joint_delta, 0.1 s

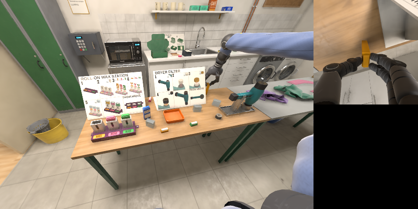R joints 118 52 -125 75 -69 13 42, 922 -606 104, 25 -1 -97, 32 94 7, 17, tips 0 -20 176, 15 18 178, -15 19 178. Torso joints 553. Base. Head -8 39. Camera 141 -20 559, 77 -11 -63, -15 -99 0

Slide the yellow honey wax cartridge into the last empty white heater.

R503500501501496501500485t500513495i500489496m500490497 B500500500
